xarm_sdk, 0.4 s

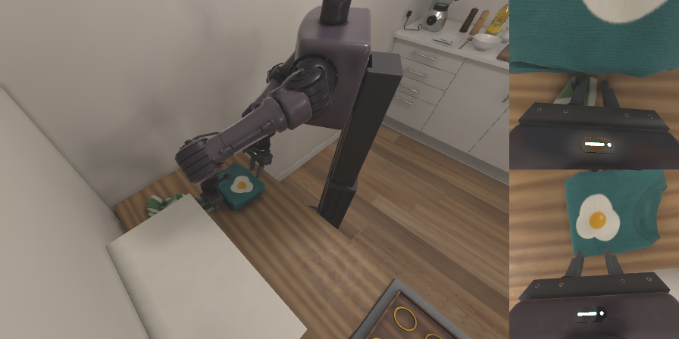R 257 96 922, 15 21 -97, 82 -57 0, 39. L 401 249 813, 3 -2 -100, -79 61 -4, 29. Base. Camera 31 754 1725, 22 -62 -75, -95 -30 -3
right.set_servo_cartesian([257.3, 96.3, 922.1, 179.8, -15.0, 55.3])
right.set_gripper_position(302)
left.set_servo_cartesian([401.4, 249.5, 813.0, -177.8, 0.1, -127.7])
left.set_gripper_position(223)
base.move(0.0, 0.0, 0.0)

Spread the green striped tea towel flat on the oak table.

right.set_servo_cartesian([257.4, 96.3, 922.2, 179.8, -15.0, 55.3])
left.set_servo_cartesian([403.5, 247.8, 811.1, -177.5, 0.0, -127.7])
left.set_gripper_position(133)
